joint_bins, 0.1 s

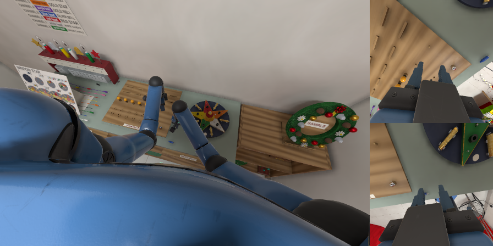R joints -46 23 79 0 -102 45, 425 136 126, 0 -1 -100, 0 -100 1, 37. L joints 11 19 85 0 -104 -74, 543 306 127, 0 0 -100, -89 -45 1, 41. Torso joints 775. Base. Camera 91 17 881, 44 12 -89, 27 -96 0

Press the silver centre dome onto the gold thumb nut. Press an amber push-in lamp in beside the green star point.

126 132 122 128 130 130 101 132 128 127 128 128 130 112 128 128 128 128
